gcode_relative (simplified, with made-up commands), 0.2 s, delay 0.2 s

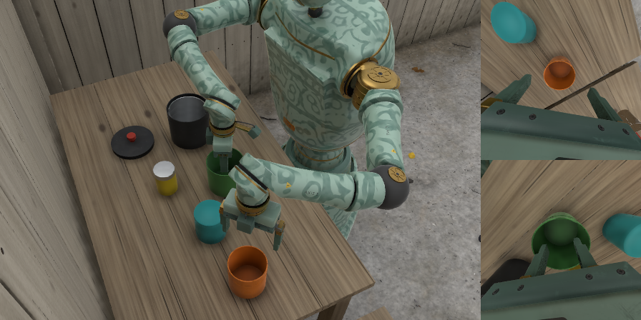R 446 78 107, 0 1 -100, 57 82 1, 49. L 551 361 196, 0 0 -100, -56 83 0, 110. Base. Camera 866 805 1090, -35 -54 -76, -84 55 0

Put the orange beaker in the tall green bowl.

T1 G91 G1 X-0.5 Y-0.6 Z-13.3 A-0.3 B-0.3 C0.0 S49.0
